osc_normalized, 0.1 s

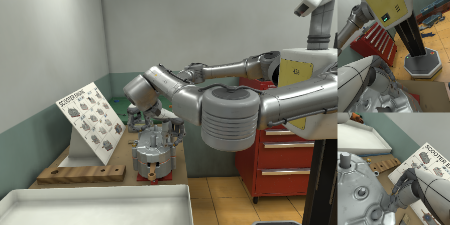R 682 -71 895, -1 0 -100, 92 39 -1, 0, tips 18 39 122, 19 63 124, 7 47 70, -11 45 62. L 551 76 892, 1 0 -100, 82 58 0, 0, tips 18 -41 122, 19 -63 123, 7 -49 69, -11 -46 61. Base. Camera 546 822 1243, 2 -96 -30, -100 -1 -4

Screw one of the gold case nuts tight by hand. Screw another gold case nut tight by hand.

[0.000, -0.002, 0.000, 0.002, -0.006, -0.074, 0.98, 0.000, 0.000, 0.000, 0.000, 0.007, -0.002, 0.000, 0.000, 0.000, 0.000, 0.000, 0.000, 0.002, 0.002, 0.001, -0.002, 0.004, -0.079, 1.00, 0.000, 0.000, 0.000, 0.000, 0.000, 0.000, 0.000, 0.000, 0.000, 0.000, 0.000, 0.000, 0.000, 0.000, 0.000]
